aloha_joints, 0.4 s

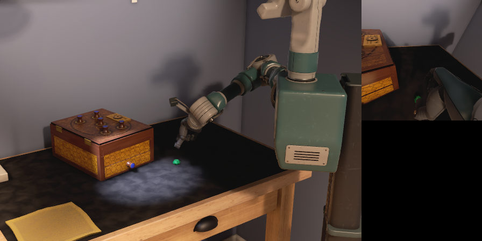R joints 71 79 -95 131 -150 92 -27, 444 -358 80, 44 3 -90, 9 -100 1, 25, tips 17 19 107, 16 75 108, 6 44 74, -10 41 66, -21 39 59. Torso joints 744. Camera 148 1267 759, 16 -93 -34, -99 -17 0
[1.247, 1.383, -1.650, 2.285, -2.617, 1.614, -0.476, 0.26, 0.017, 0.019, 0.107, 0.016, 0.075, 0.108, 0.006, 0.044, 0.074, -0.010, 0.041, 0.066, -0.021, 0.039, 0.059, 0.744]

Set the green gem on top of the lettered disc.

[1.139, 1.357, -1.710, 2.231, -2.742, 1.512, -0.410, 0.26, 0.016, 0.019, 0.107, 0.016, 0.074, 0.108, 0.006, 0.044, 0.074, -0.010, 0.040, 0.065, -0.021, 0.039, 0.059, 0.744]
